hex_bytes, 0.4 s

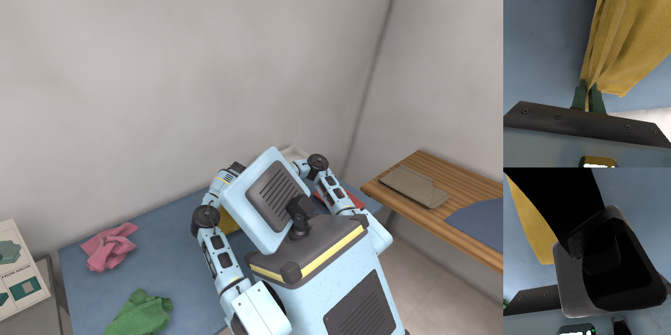R -27 869 826, -26 96 4, 82 20 54, 7. L -109 870 947, -31 94 10, -82 -22 -53, 7. Base. Camera 911, 1 57 82, 100 -2 0

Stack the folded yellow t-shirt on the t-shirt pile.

83C7586B87267D87E3F077A98B76C38F38217D2F1D800800800
